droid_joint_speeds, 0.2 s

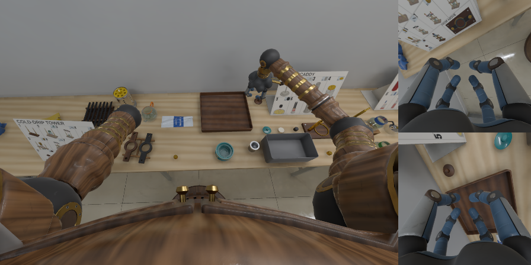R joints 56 58 -86 95 46 -92 -77, 739 -359 216, 18 -12 -98, -36 92 -18, 37, tips 0 -28 179, 28 0 179, 0 28 178, -29 0 179. L joints 1 55 124 140 -15 -106 -35, 205 613 212, 37 31 -87, 33 -93 -19, 38, tips 0 29 179, 29 0 179, 0 -29 179, -29 0 179. Torso joints 527. Base. Camera 100 0 951, 45 -1 -89, -2 -100 0

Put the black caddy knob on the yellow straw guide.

[0.27, -0.19, -0.06, 0.18, -0.33, 0.06, 0.43, 0.81, 0.000, 0.000, 0.000, 0.000, 0.000, 0.000, 0.000, 0.000, 0.000, 0.000, 0.000, 0.000, 0.01, 0.00, 0.00, -0.01, 0.00, 0.00, 0.00, 0.81, 0.000, 0.000, 0.000, 0.000, 0.000, 0.000, 0.000, 0.000, 0.000, 0.000, 0.000, 0.000, 0.000, 0.000, 0.000, 0.00]
